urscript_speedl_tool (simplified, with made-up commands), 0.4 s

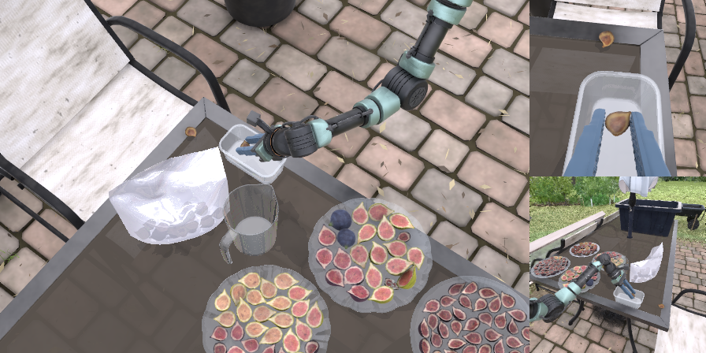R -109 1379 824, -53 74 41, 60 -1 80, 26. Camera 1442, -4 88 47, 100 5 0

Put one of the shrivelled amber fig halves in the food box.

speedl(in_tool([-0.031, -0.001, 0.083, 0.00, 0.00, 0.00]), a=5)
rq_move(178)
